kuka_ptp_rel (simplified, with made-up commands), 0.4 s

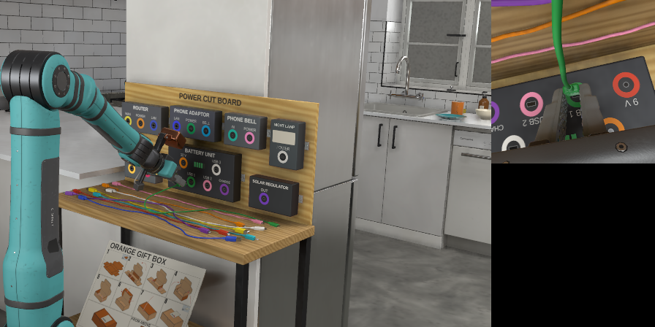R joints -31 -2 122 -69 20 82, 689 301 73, 81 12 -57, -15 99 0, 16. Camera -525 -1259 545, 68 70 -20, 72 -69 4

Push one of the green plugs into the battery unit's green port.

PTP_REL {A1 0.92, A2 2.05, A3 -2.23, A4 0.77, A5 -0.69, A6 -1.31}
GRIP(0.0)
